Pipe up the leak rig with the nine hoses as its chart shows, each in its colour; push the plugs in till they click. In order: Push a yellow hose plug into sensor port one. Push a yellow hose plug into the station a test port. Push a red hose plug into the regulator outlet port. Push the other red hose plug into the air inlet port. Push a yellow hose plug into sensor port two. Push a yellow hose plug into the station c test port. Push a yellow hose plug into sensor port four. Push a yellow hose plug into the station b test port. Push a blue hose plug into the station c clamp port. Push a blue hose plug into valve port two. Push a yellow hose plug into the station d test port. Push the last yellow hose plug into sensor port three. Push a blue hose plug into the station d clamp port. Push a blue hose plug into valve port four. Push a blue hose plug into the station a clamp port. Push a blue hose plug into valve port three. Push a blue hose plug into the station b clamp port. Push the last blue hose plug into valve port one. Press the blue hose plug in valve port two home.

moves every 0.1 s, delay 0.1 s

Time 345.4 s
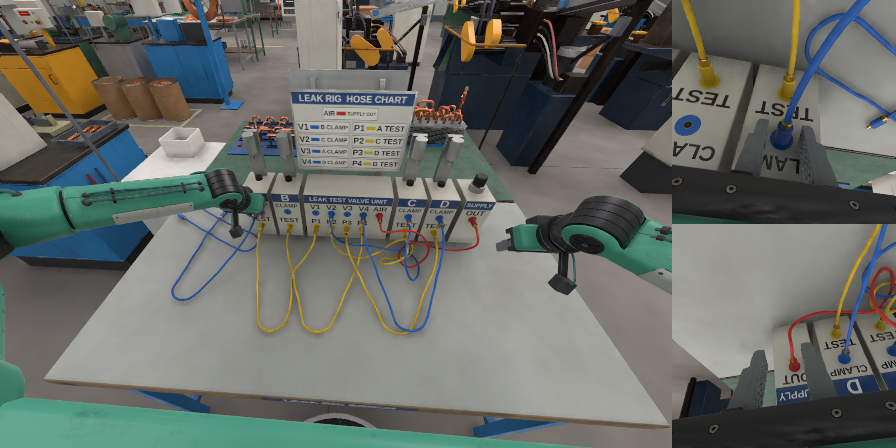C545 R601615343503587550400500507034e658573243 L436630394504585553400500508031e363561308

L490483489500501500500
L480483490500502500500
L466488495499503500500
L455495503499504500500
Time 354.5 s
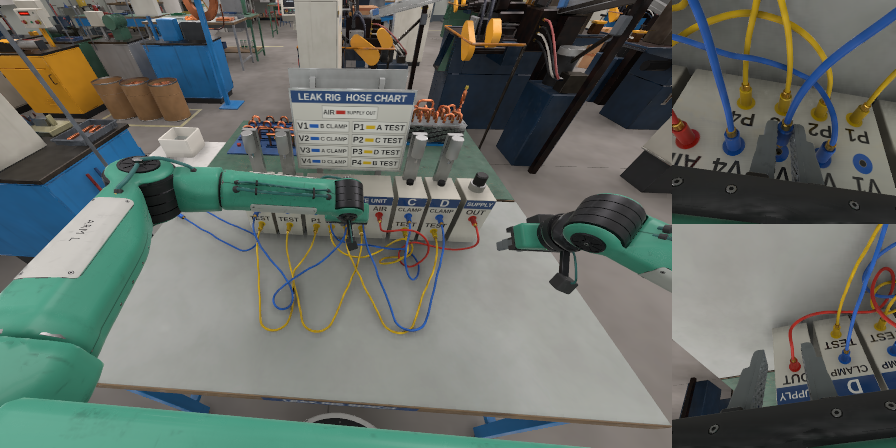C545 R600614343503587550400500507034e658572243 L506632384503586552400499507014e415565337

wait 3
L500498501499500500500
L501496504498499499500
L501496506498499499500
L500498506
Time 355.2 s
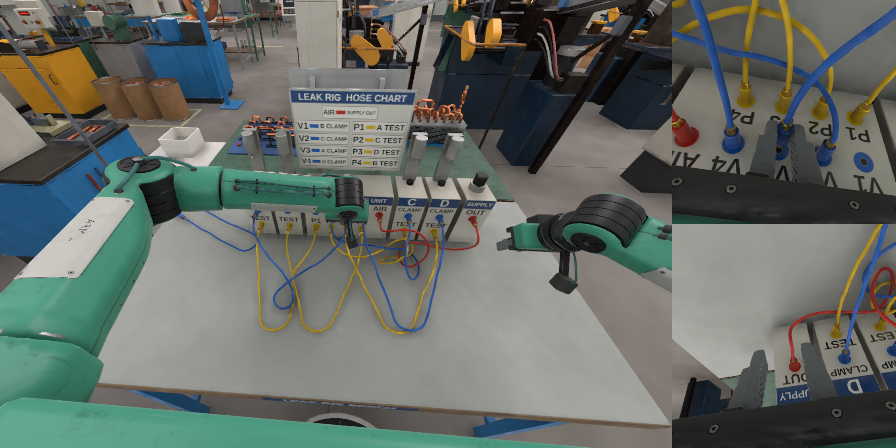C545 R600614343503587550400500507034e658572243 L507631386503587550400500506014e416565337

L499499508
L499499510
L500499511
L500499512
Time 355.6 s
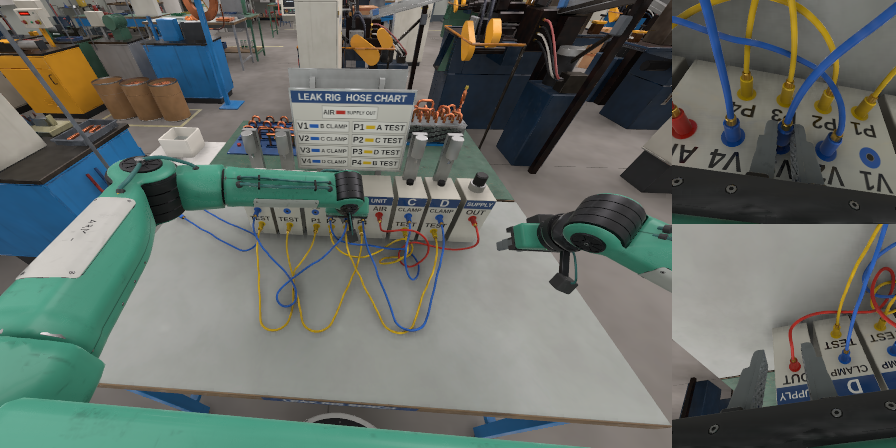C545 R600614343503587550400500507034e658572244 L507631390503587549400500506014e417565338

L500499510
hold
L499499501e499496500
L498499497e499498500
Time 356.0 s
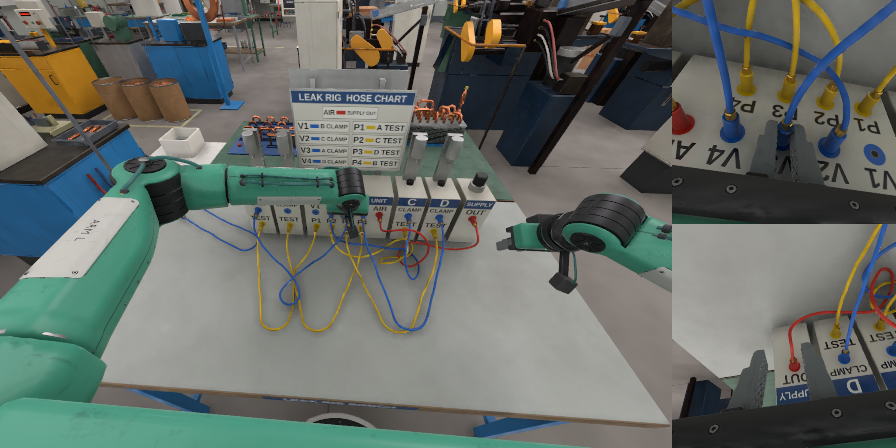C545 R601614343503587550400500507034e658573244 L507631391503587548400500506014e418565338

L498499496e499499500
hold
hold
hold
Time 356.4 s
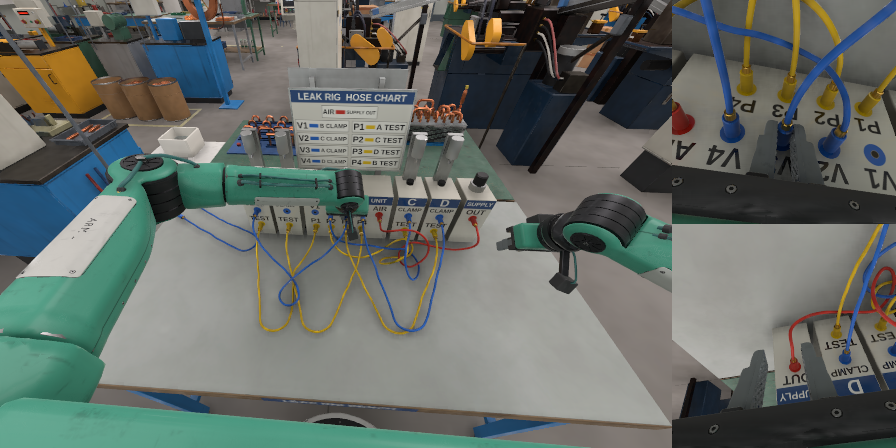C545 R600614343503587550400500507034e657572243 L507631390503587550400500506014e417564337

L499499497
L499499499500500500517
hold
hold
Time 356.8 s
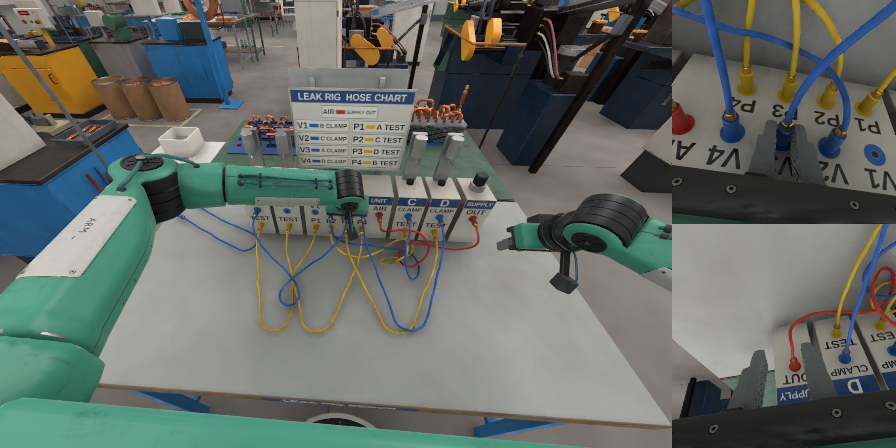C545 R600614343503587550400500507034e658572243 L507631390504586550400500507031e417564337

hold
L499499498
L499493495
L496487492500500500504
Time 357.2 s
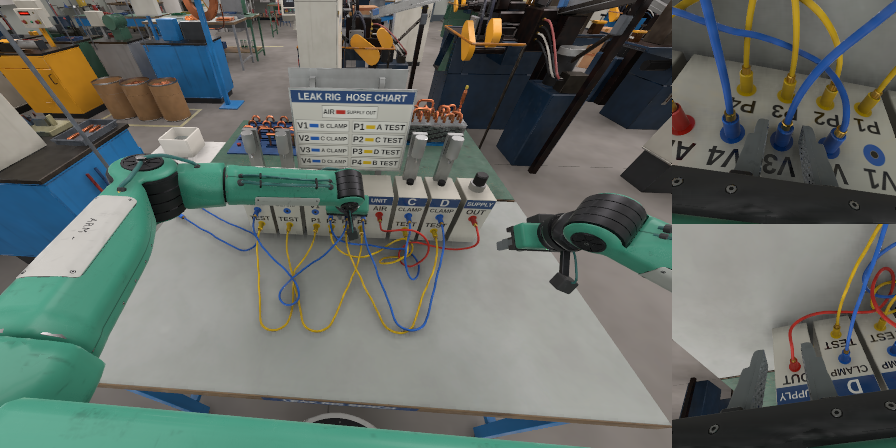C545 R600614343503587550400500507034e657572243 L507630389503587550400500507031e417564337

L489481489500498500500
L479480488500496500500
L464483489500493500500
L451489492500490500500e465493490
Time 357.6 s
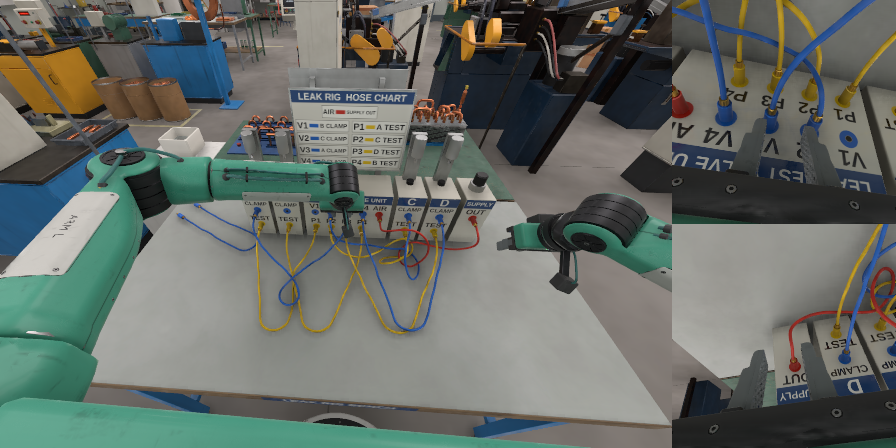C545 R600614343503587550400500507034e657572243 L499623385501587550400500501035e409560336

L440495495500488500500e458493486
L435500498500487500500e457496483
L432503499500486500500e456500480
L432503499500486500500e456502477
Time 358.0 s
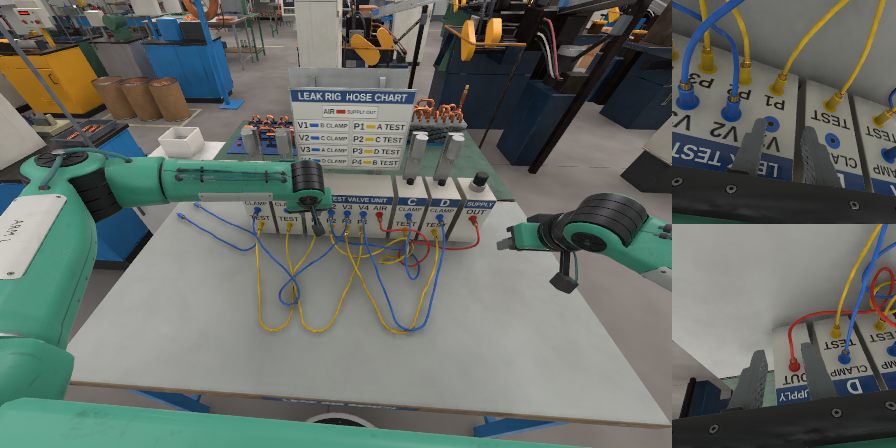C545 R601614343503587550400500507034e658572243 L470622385491586550402501480035e391558329

L432503499500486500500e460503476
L433503499500486500500e462500475
L433504499500486500500e465500474
L432504499499486501500e467503473
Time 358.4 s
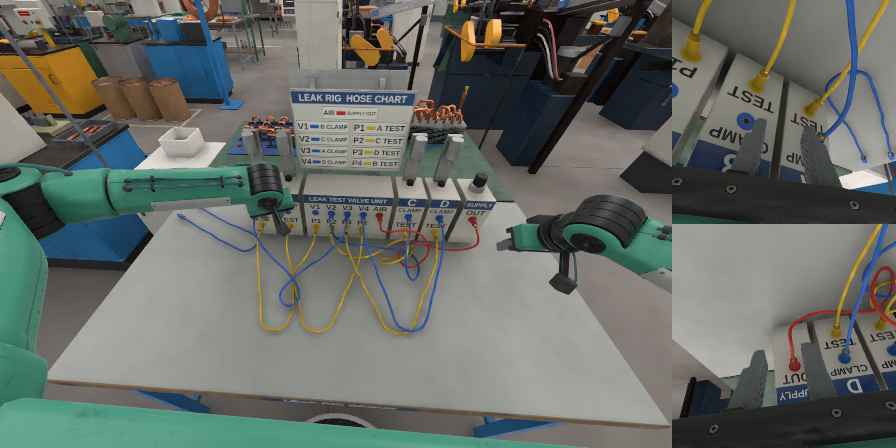C545 R601614343503587550400500507034e658572243 L445624385482586547407501464035e373558318

L433502500499486501500e468499472
L433504500500486500500e471499472
L435503504500486500500
L437502509500487500500
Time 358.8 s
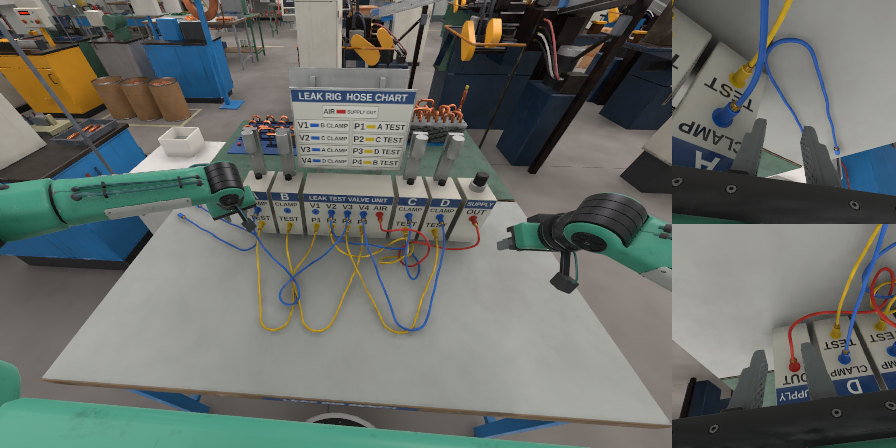C545 R601613343503587550400500507034e658572244 L418625386473587542416501446035e361558306

L439503517500487500500
L440503524500487501500e496500495
L443504529500488501500e501500501
L445507532500488500500e506503507
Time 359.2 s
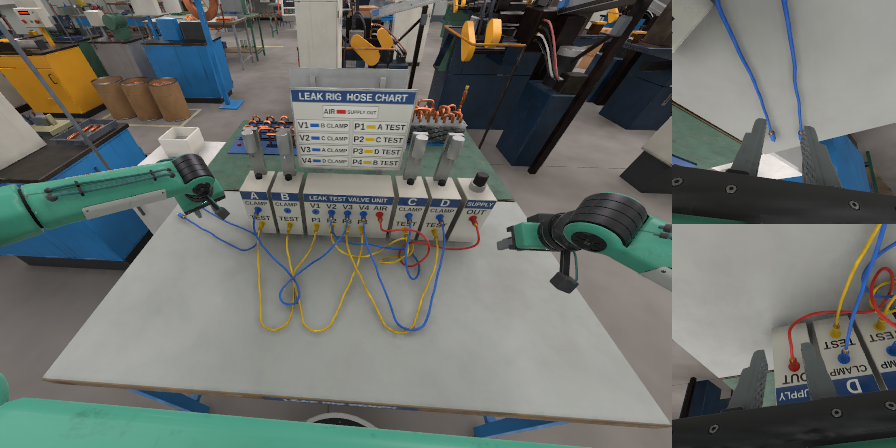C545 R601614343503587550400500507034e658572244 L390628397465587535429500430035e358559302

L448513533500489500500e511507513
L450517533501489501500e515509517
L455525529501490501500e517513517
L461530526501492500500
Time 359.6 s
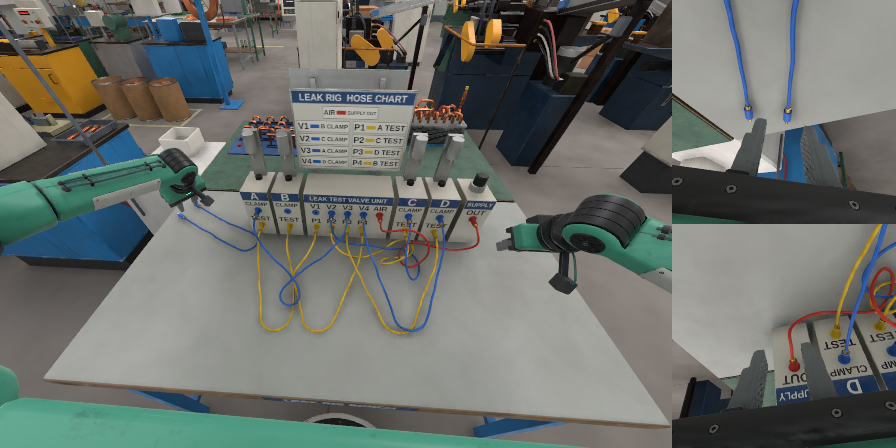C545 R601614343503587550400500507034e658573243 L369637410460587529440500420035e363563307

L469530520501494500500
L477527515
L487519509501499501500
L494512505
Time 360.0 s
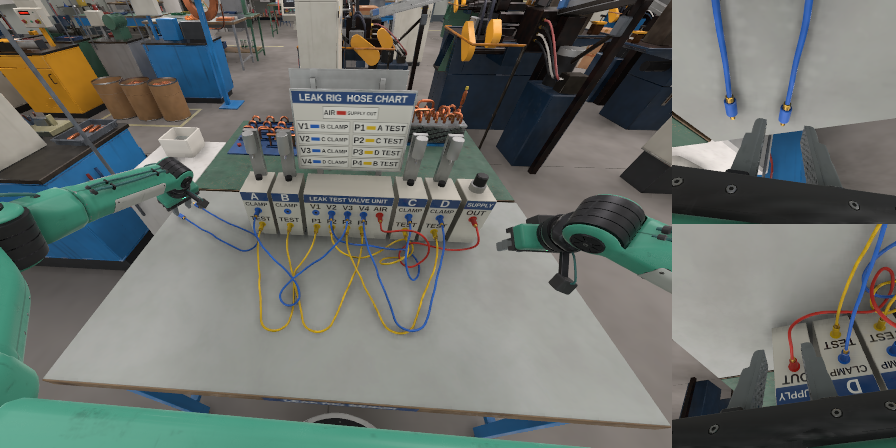C545 R601614343504587550400500507034e658572243 L361647415459587528444500417035e369570312

L499504502500500500500
hold
hold
hold
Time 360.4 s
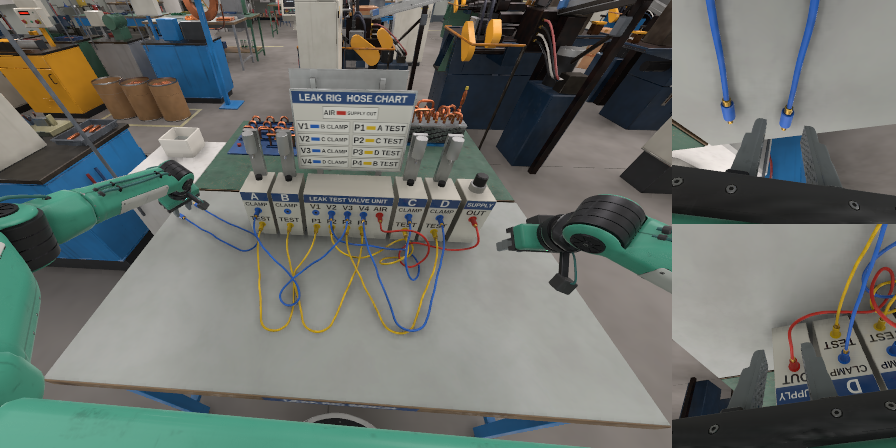C545 R601614343503587550400500507034e658572243 L360648416459587528444500417035e370571313

hold
hold
L501499499
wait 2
L501499499
hold
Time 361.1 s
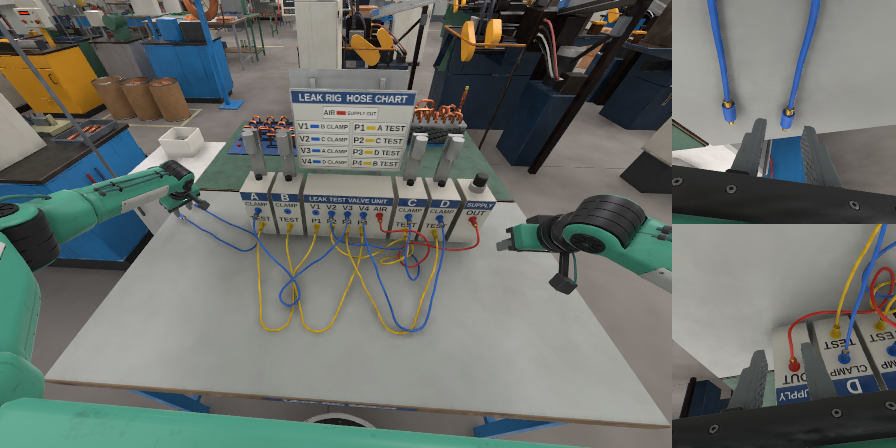C545 R601614343503587550400500507034e658572243 L361648416459587528444500417035e370571313

hold
L496503499501499501500
L493508500
L490513502501499501500
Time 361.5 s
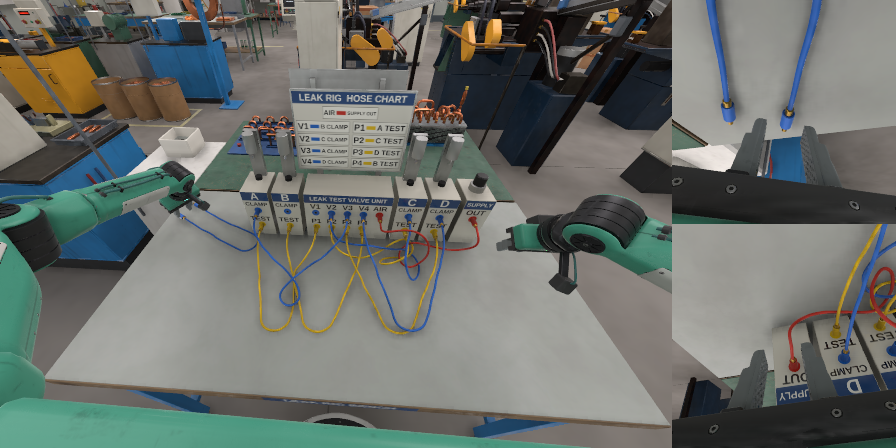C545 R601614343503587550400500507034e658572243 L360650417458586528445500417035e371572314

L489515504501499501500
L490515504501499501500
L493512503
L495507501
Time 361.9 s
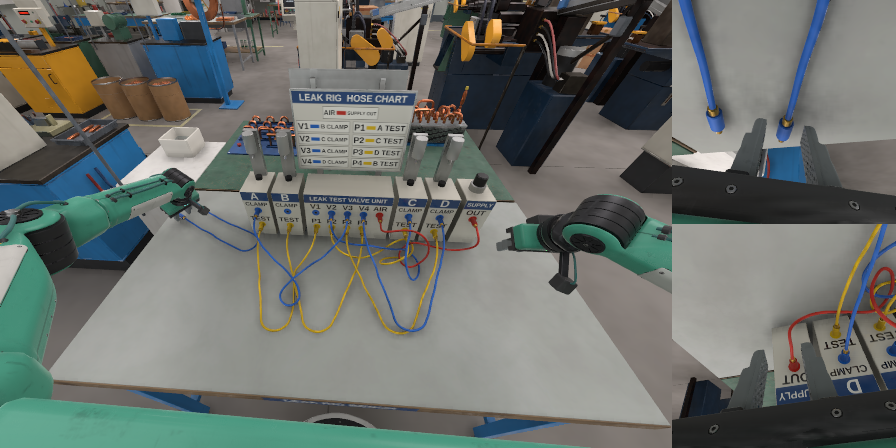C545 R601614343503587550400500507034e658572243 L355656418457586528446500416035e374576316

L497504500
L499501500
hold
hold
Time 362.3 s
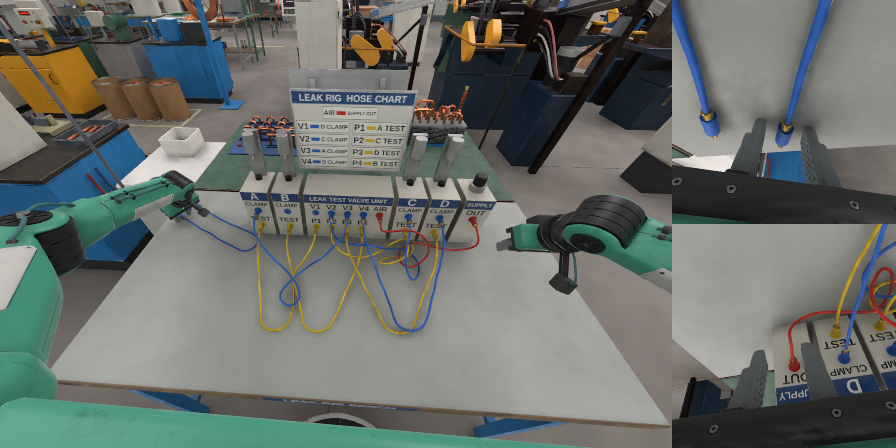C545 R601614343503587550400500507034e658572243 L355657419456585528446500416035e375577316

L500500499500500500465
hold
hold
hold
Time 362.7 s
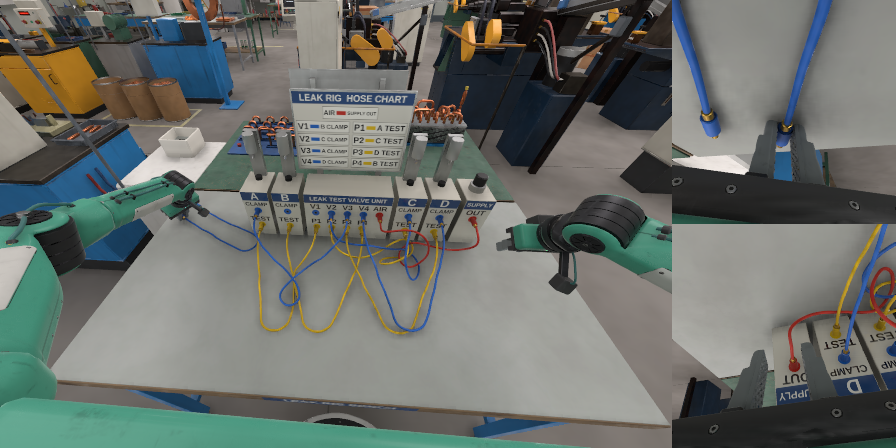C545 R601614343503587550400500507034e658572243 L355657419456585528446500416014e375577316

L500499499
L500494497
L501487494e493490497
L502479490
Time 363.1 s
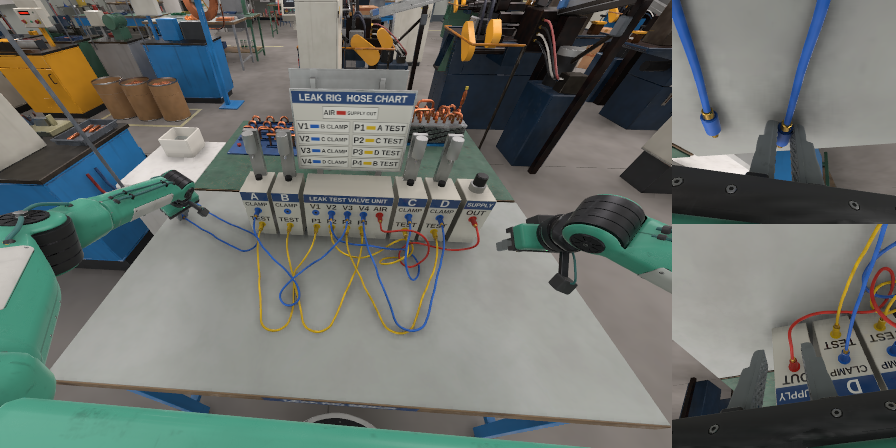C545 R601614343503587550400500507034e658572243 L355655418456585528446500416014e373575315

L504474484500502500500
L508476473500505500500
L511481462500509500500
L514486454500511499500
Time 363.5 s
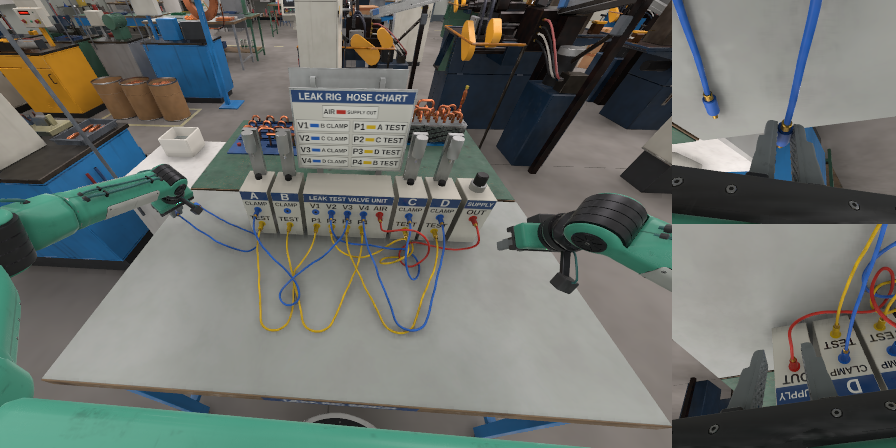C545 R601614343503587550400500507034e658572243 L358646408458585531440500420014e361568305

L516487450500513499500e467486459
L518488448500514499500
L518489448499514500500
L518489447499514500500
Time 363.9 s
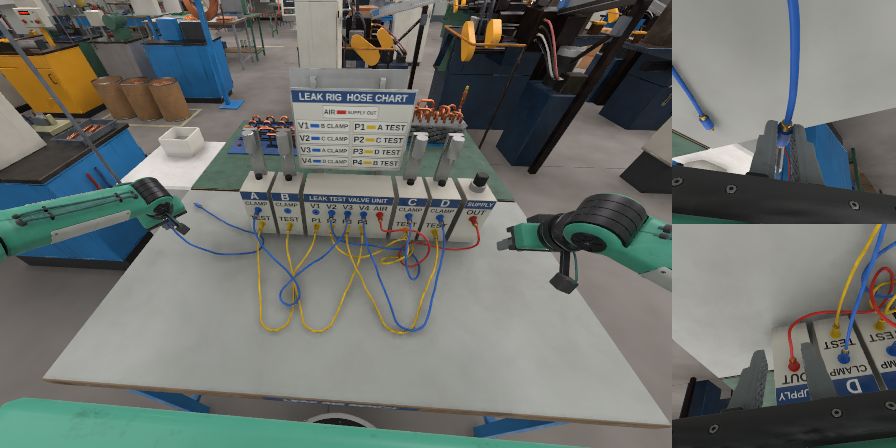C545 R601614343503587550400500507034e658572244 L365641388465585539426500433014e347563286

L517489449500514500500
L514491458500511499500
L511493469499508499500
L506497484499505500500
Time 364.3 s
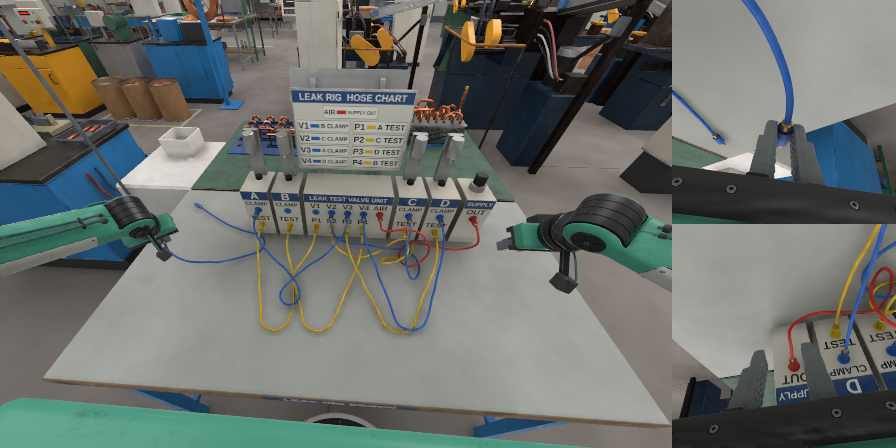C545 R601614343503587550400500507034e658572244 L371637371472585544416501445014e341561271

L502499494
hold
hold
L504494499500501500500
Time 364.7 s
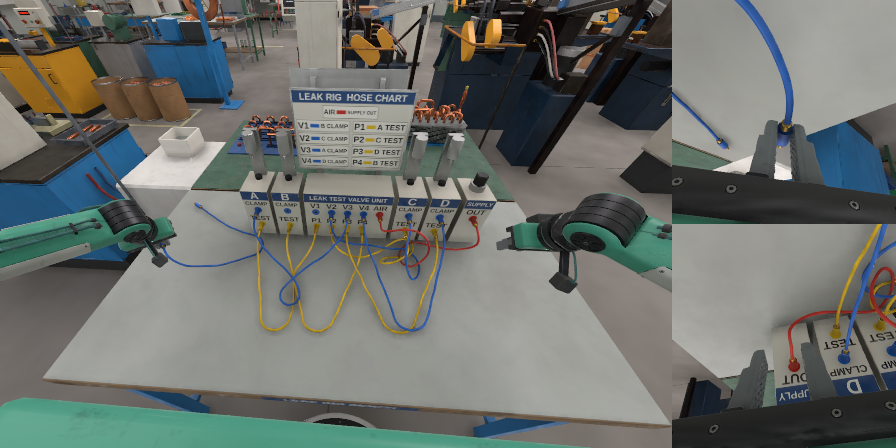C545 R601614343503587550400500507034e658573244 L371637369473585544415500447014e340561269

L510489500500502500500
L520483502500504500500
L530480504500506500500
L540480506500508500500e506496519
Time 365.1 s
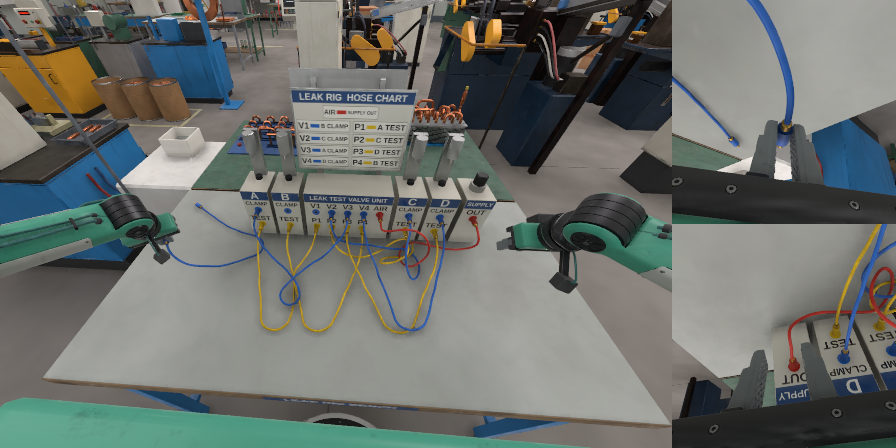C545 R601614343504587550400500507034e658572244 L381630370476586546412500453014e341560272

L547483507500510500500e509495525
L554489508500511500500e512496531
L557494508500512500500
L557497509500512500500
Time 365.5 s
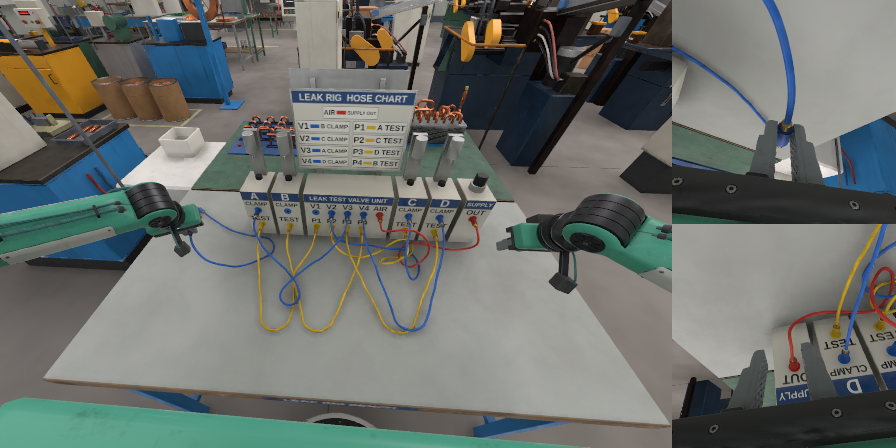C545 R601614343504587550400500507034e658573244 L400627374482585549406500465014e346559283

L557498508500512499500
L558498508500512499500
L558497507500513500500e523500536
L557498508500513500500e528498538
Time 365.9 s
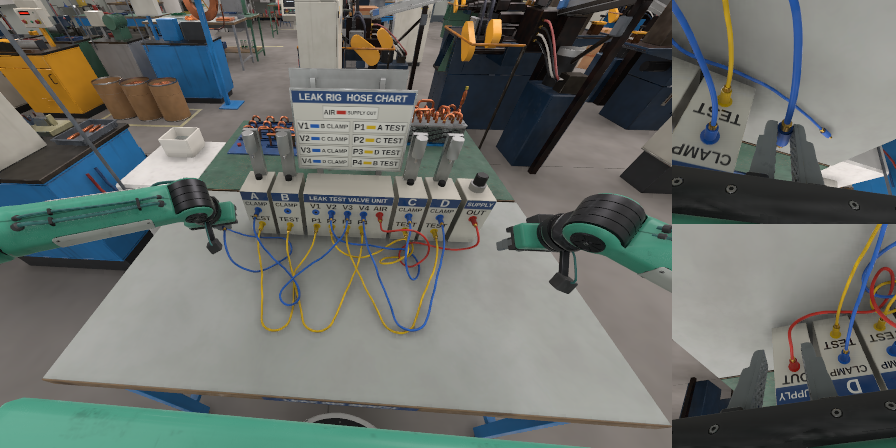C545 R601614343504587550400500507034e658572244 L427626378492586551401500485014e354560298

L557497508500512499500e529500536
L556498508500511499500e531501535
L553499508500511500500
L546502509500510500500
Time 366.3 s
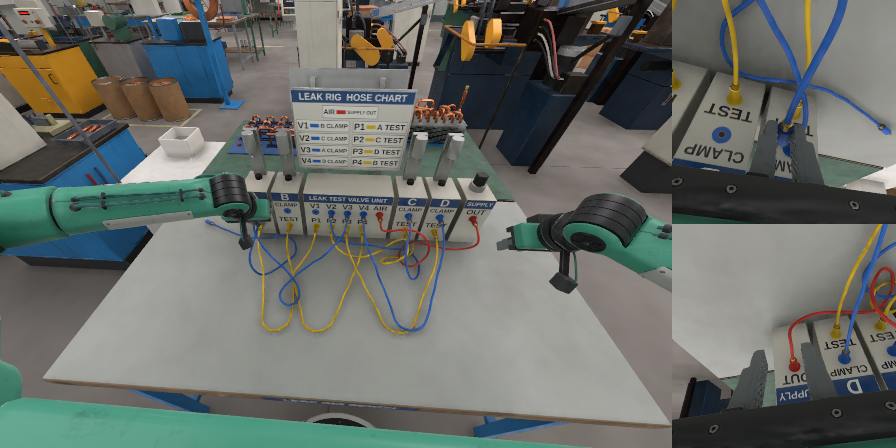C545 R601614343503587550400500507034e658572243 L450626381500586551400500501014e366560312

L536506509500508499500
L523509510501505499500
L512509510
L504507508500501500500
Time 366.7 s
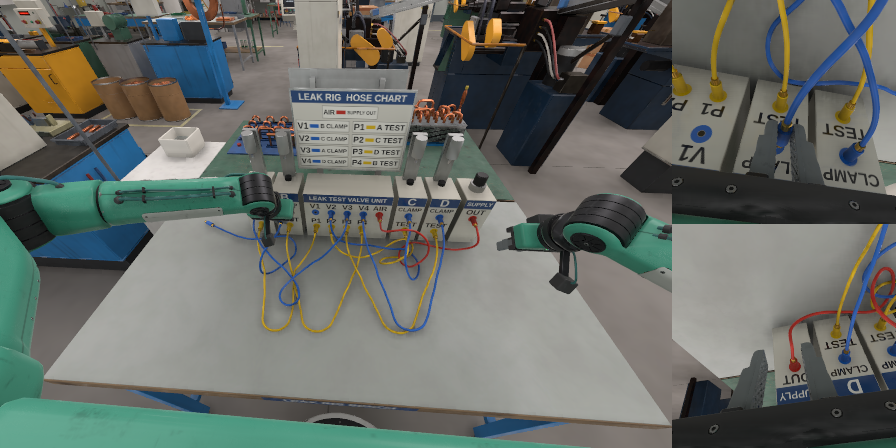C545 R601614343503587550400500507034e658572243 L459630386504586551400500507014e374563318

L501504506
L500502504
L500500502
L499499501
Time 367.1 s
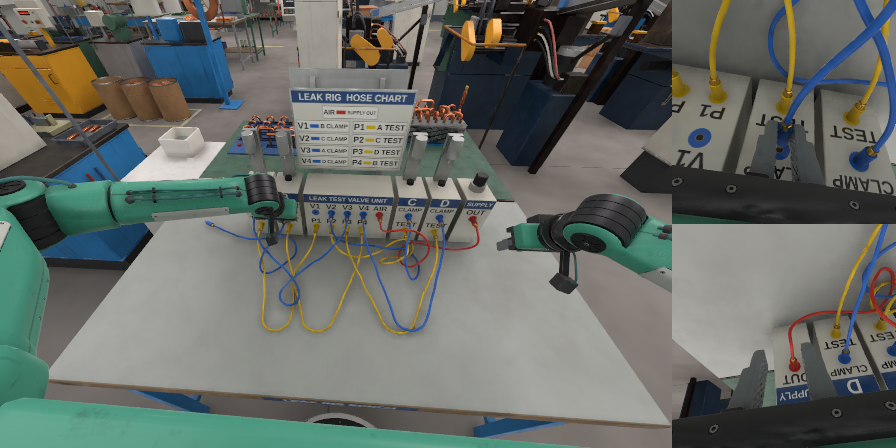C545 R601614343503587550400500507034e658572243 L459631388504586551400500508014e376564319

hold
hold
hold
hold
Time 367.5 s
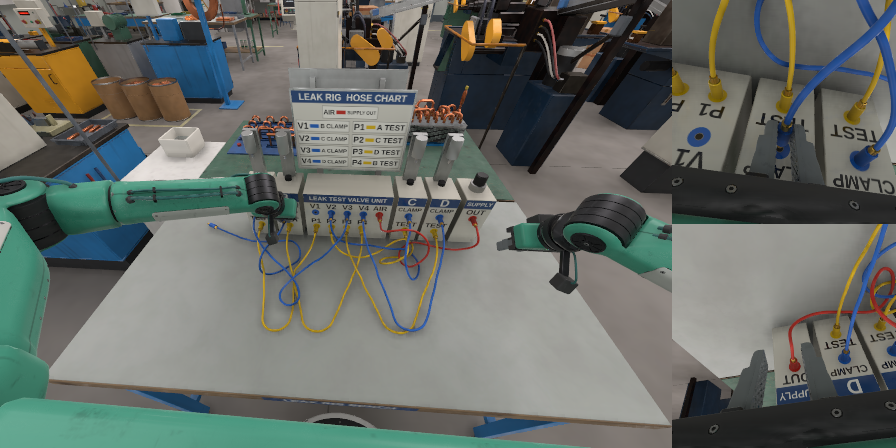C545 R601614343503587550400500507034e658572243 L459631388504586551400500508014e376564319

hold
hold
L498499498
hold
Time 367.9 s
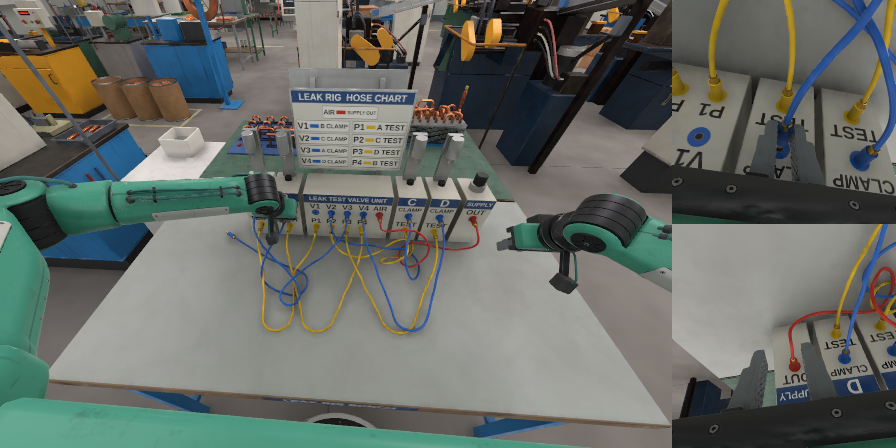C545 R601614343503587550400500507034e658572243 L459631388504586551400500508014e375564319

L499499499
hold
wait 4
L500499502e504498503
L500499505499499500500e505498504
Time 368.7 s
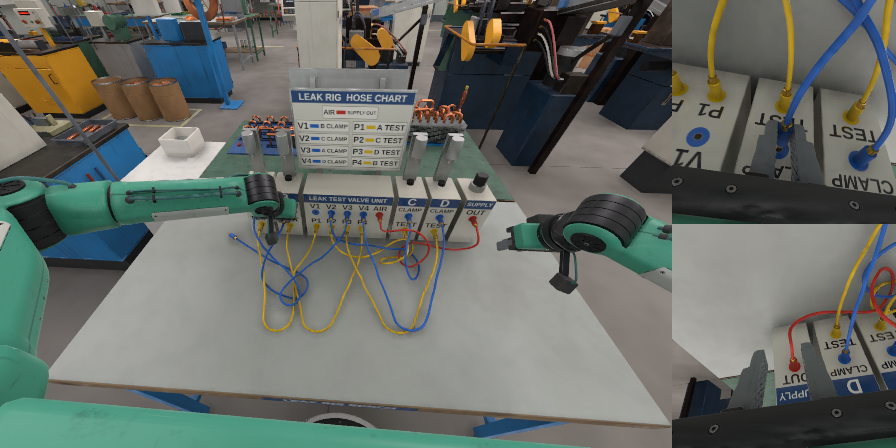C545 R601614343503587550400500507034e658572243 L459631388504586551400500508014e376563319

L500499506e505498504
L500500505
L500499507
L500499509
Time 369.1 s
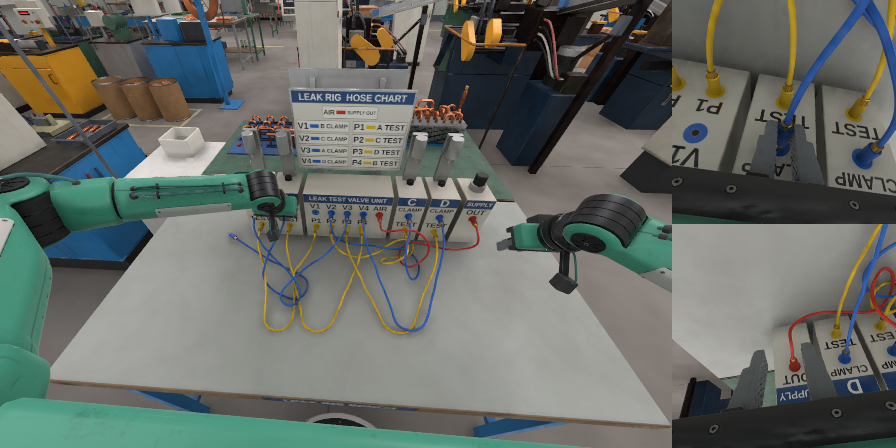C545 R601614343503587550400500507034e658572243 L459631391503586550400500507014e377563320

L500499512
L500499512
L500499511
hold
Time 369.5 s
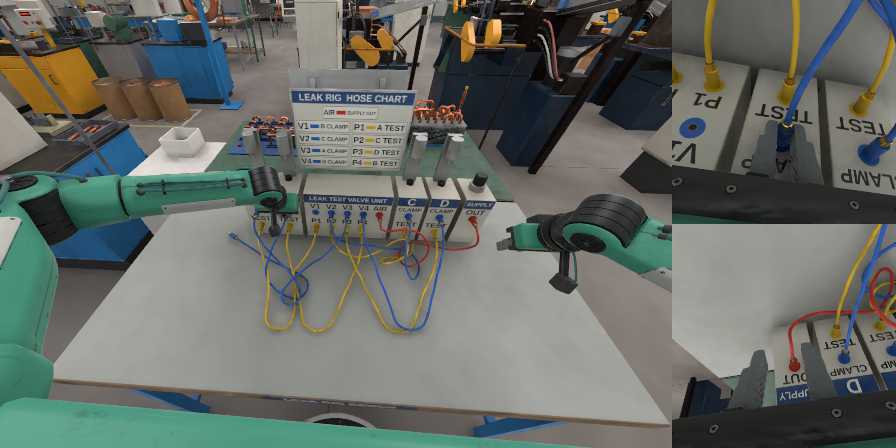C545 R601614343503587550400500507034e658573244 L460631394503587549400500507014e379563322

L499499502
L499499497
hold
L499499497
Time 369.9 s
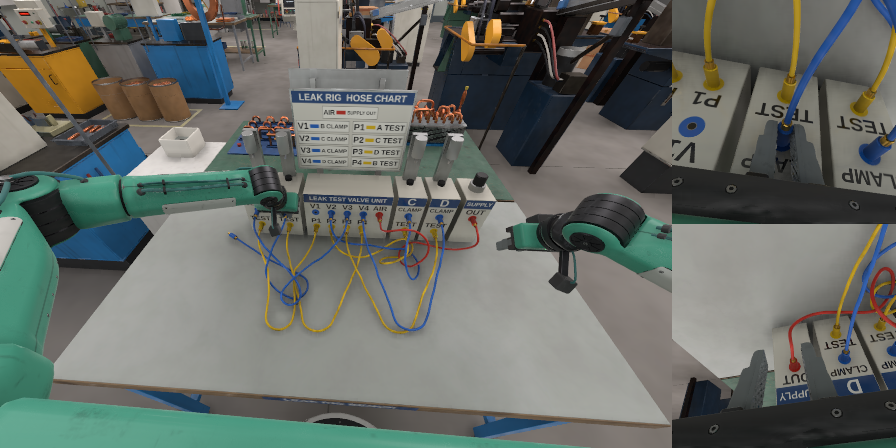C545 R601614343503587550400500507034e658572243 L459631393503586550400500507014e378563321

hold
hold
L500499498
L500499499500500500517
